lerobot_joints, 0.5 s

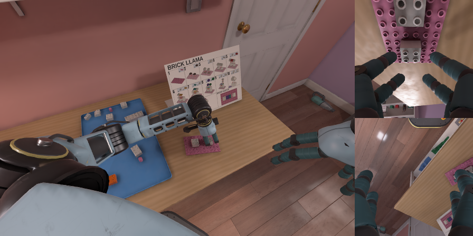R joints 102 53 -81 126 106 -100 -16, 361 -161 320, 0 0 -100, 0 100 0, 112, tips 19 -66 131, 19 66 131, -19 66 131, -19 -66 131. L joints 32 25 -45 96 -138 81 80, 500 73 58, 21 -27 -94, 81 59 1, 45, tips 19 30 130, 19 -32 131, -19 -22 129, -19 21 129. Torso joints 728. Base. Camera 120 35 642, 54 30 -79, 48 -88 0
{"right_j1.pos": 101.5, "right_j2.pos": 53.3, "right_j3.pos": -81.1, "right_j4.pos": 125.7, "right_j5.pos": 106.4, "right_j6.pos": -100.5, "right_j7.pos": -15.6, "right_grip.pos": 100, "right_thumb_x.pos": 18.6, "right_thumb_y.pos": -65.9, "right_thumb_z.pos": 131.1, "right_index_x.pos": 18.6, "right_index_y.pos": 65.8, "right_index_z.pos": 131.2, "right_middle_x.pos": -18.6, "right_middle_y.pos": 65.7, "right_middle_z.pos": 131.2, "right_ring_x.pos": -18.6, "right_ring_y.pos": -65.7, "right_ring_z.pos": 131.2, "left_j1.pos": 31.7, "left_j2.pos": 25.0, "left_j3.pos": -45.5, "left_j4.pos": 95.9, "left_j5.pos": -137.5, "left_j6.pos": 80.8, "left_j7.pos": 80.4, "left_grip.pos": 41, "left_thumb_x.pos": 19.0, "left_thumb_y.pos": 30.0, "left_thumb_z.pos": 130.4, "left_index_x.pos": 18.6, "left_index_y.pos": -31.6, "left_index_z.pos": 130.8, "left_middle_x.pos": -18.6, "left_middle_y.pos": -21.6, "left_middle_z.pos": 129.3, "left_ring_x.pos": -18.6, "left_ring_y.pos": 21.5, "left_ring_z.pos": 128.9, "t1.pos": 728.4, "forward.pos": 0.0, "left.pos": 0.0, "turn_left.pos": 0.0}

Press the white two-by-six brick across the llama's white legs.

{"right_j1.pos": 101.5, "right_j2.pos": 53.3, "right_j3.pos": -81.1, "right_j4.pos": 125.6, "right_j5.pos": 106.3, "right_j6.pos": -100.5, "right_j7.pos": -15.7, "right_grip.pos": 100, "right_thumb_x.pos": 18.6, "right_thumb_y.pos": -65.8, "right_thumb_z.pos": 131.2, "right_index_x.pos": 18.6, "right_index_y.pos": 65.7, "right_index_z.pos": 131.2, "right_middle_x.pos": -18.6, "right_middle_y.pos": 65.7, "right_middle_z.pos": 131.2, "right_ring_x.pos": -18.6, "right_ring_y.pos": -65.7, "right_ring_z.pos": 131.2, "left_j1.pos": 13.4, "left_j2.pos": 51.8, "left_j3.pos": -27.9, "left_j4.pos": 112.7, "left_j5.pos": -125.3, "left_j6.pos": 72.5, "left_j7.pos": 79.7, "left_grip.pos": 38, "left_thumb_x.pos": 19.0, "left_thumb_y.pos": 29.1, "left_thumb_z.pos": 130.7, "left_index_x.pos": 18.6, "left_index_y.pos": -29.1, "left_index_z.pos": 131.3, "left_middle_x.pos": -18.6, "left_middle_y.pos": -28.4, "left_middle_z.pos": 130.8, "left_ring_x.pos": -18.6, "left_ring_y.pos": 28.4, "left_ring_z.pos": 130.9, "t1.pos": 728.5, "forward.pos": -0.1, "left.pos": 0.2, "turn_left.pos": 0.0}
